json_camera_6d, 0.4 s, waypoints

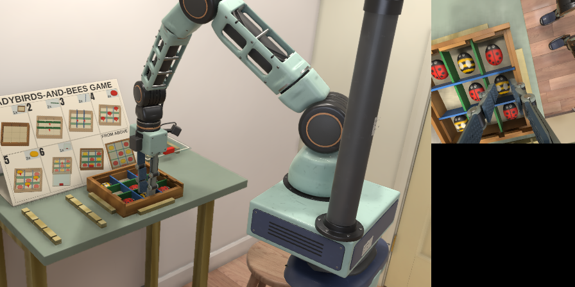R -193 125 1450, -8 92 39, 68 33 -65, 33. Camera 731, 8 -92 -38
{"arm": {"position": [-0.193, 0.125, 1.450], "rotation": [0.730, -0.211, 0.650, 0.678, 0.334, -0.654], "gripper": 0.033}}

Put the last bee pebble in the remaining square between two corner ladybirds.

{"arm": {"position": [-0.191, 0.097, 1.438], "rotation": [0.730, -0.211, 0.650, 0.678, 0.335, -0.654], "gripper": 0.035}}
